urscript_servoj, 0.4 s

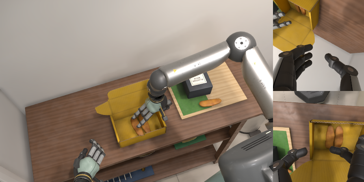R joints 110 13 -113 97 -69 17 91, 516 -27 121, 1 0 -100, 13 99 1, 50, tips 0 -35 130, 23 98 133, 0 33 132, -23 101 131. L joints 106 103 -113 138 -27 -8 25, 498 299 209, 75 -44 -50, 22 87 -44, 31, tips 0 25 145, 23 -23 146, 0 -23 146, -23 -23 146. Torso joints 712. Base. Camera 70 283 1226, 46 -23 -86, -54 -84 -6
servoj([1.9208, 0.2187, -1.9710, 1.6909, -1.2029, 0.2884, 1.5862]) # right
rq_move(154) # right
set_thumb([0.000, -0.035, 0.130]) # right
set_index([0.023, 0.098, 0.133]) # right
set_middle([0.000, 0.033, 0.132]) # right
set_ring([-0.023, 0.101, 0.131]) # right
servoj([1.8442, 1.8059, -1.9719, 2.4097, -0.4665, -0.1404, 0.4437]) # left
rq_move(193) # left
set_thumb([0.000, 0.025, 0.145]) # left
set_index([0.023, -0.023, 0.146]) # left
set_middle([0.000, -0.023, 0.146]) # left
set_ring([-0.023, -0.023, 0.146]) # left
set_torso([0.712])
set_base([0.000, 0.000, 0.0000])

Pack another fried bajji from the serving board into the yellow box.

servoj([2.0048, 0.5469, -2.0766, 1.9557, -1.1697, 0.2452, 1.2133]) # right
set_index([0.023, 0.102, 0.131]) # right
set_middle([0.000, 0.033, 0.131]) # right
set_ring([-0.023, 0.103, 0.130]) # right
servoj([1.8433, 1.8074, -1.9735, 2.4078, -0.4640, -0.1389, 0.4405]) # left
set_base([0.000, 0.000, 0.0003])
